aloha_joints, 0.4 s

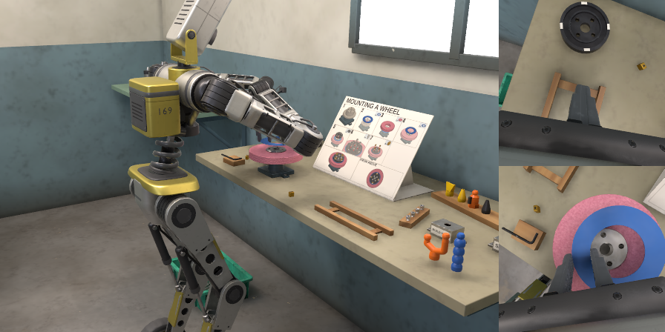R joints 58 22 -66 127 -127 99 45, 354 5 132, 29 28 -91, 69 -72 0, 27. L joints 79 42 -85 91 -121 71 57, 582 208 104, 47 2 -88, 6 -100 1, 0. Torso joints 415. Base. Camera -677 -1562 619, 50 81 -30, 85 -52 0
[1.375, 0.733, -1.485, 1.587, -2.114, 1.234, 0.994, 0.00, 1.015, 0.384, -1.152, 2.217, -2.224, 1.732, 0.785, 0.25, 0.415, 0.000, 0.000, 0.000]

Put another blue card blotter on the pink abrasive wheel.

[1.375, 0.734, -1.485, 1.587, -2.114, 1.233, 0.994, 0.00, 1.002, 0.366, -1.180, 2.211, -2.250, 1.712, 0.777, 0.22, 0.415, 0.000, 0.000, 0.000]
